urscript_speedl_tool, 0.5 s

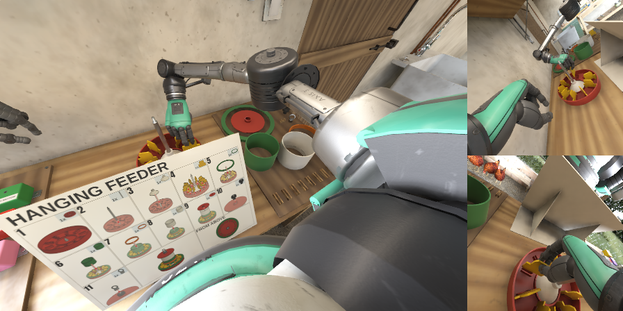R -143 414 376, 2 99 -10, 19 -11 -98, 0, tips 14 39 124, 24 52 125, 5 53 125, -10 42 56, -22 41 52. L -475 278 260, 25 94 23, -70 34 -62, 5, tips 15 -33 125, 16 -61 126, 6 -44 75, -10 -40 66, -22 -39 60. Base. Head -31 50. Camera 518, 2 80 60, 100 -3 0

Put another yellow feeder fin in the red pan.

speedl(in_tool([0.002, 0.001, 0.025, -0.04, 0.03, 0.10]), a=5) # right
rq_move(255) # right
set_thumb([0.000, 0.000, 0.000]) # right
set_index([0.000, 0.000, 0.000]) # right
set_middle([0.000, 0.000, 0.000]) # right
set_ring([0.000, 0.000, 0.000]) # right
set_little([0.000, 0.000, 0.000]) # right
speedl(in_tool([0.000, 0.000, 0.000, 0.00, 0.00, 0.00]), a=5) # left
rq_move(243) # left
set_thumb([0.000, 0.000, 0.000]) # left
set_index([0.000, 0.000, 0.000]) # left
set_middle([0.000, 0.000, 0.000]) # left
set_ring([0.000, 0.000, 0.000]) # left
set_little([0.000, 0.000, 0.000]) # left
set_base([0.000, 0.000, 0.000])
set_head([0.00, 0.00])
